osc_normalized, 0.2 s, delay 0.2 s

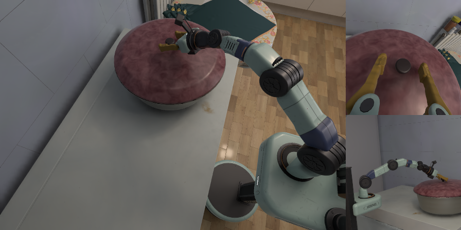R 567 -296 240, 78 -33 -54, -39 -92 0, 77. Camera 388 231 736, 13 -42 -90, -95 -32 1

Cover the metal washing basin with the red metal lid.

[-0.147, 0.064, 0.195, -0.001, -0.006, -0.011, -0.85]
